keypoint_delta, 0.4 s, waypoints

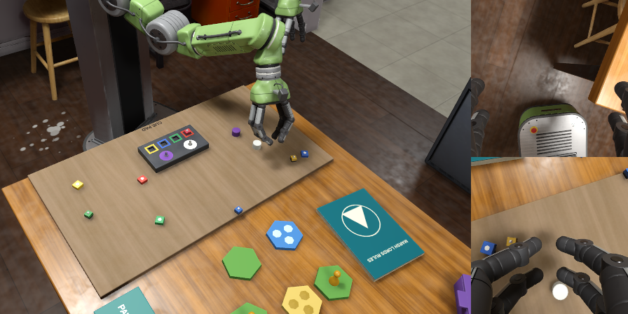R 148 745 807, 15 89 -42, -94 -1 -35, 14, tips 18 -15 147, 18 15 147, -18 15 147, -18 -15 147. L 222 733 1236, 9 97 -23, -54 -15 -83, 126, tips 18 74 147, 18 -74 147, -18 -74 147, -18 74 147. Camera 832, 5 71 70, 100 -7 0

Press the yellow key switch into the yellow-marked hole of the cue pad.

R567516486499497492489498495t500499500i500500500m500500500r500500500 L500500500500500500499500500
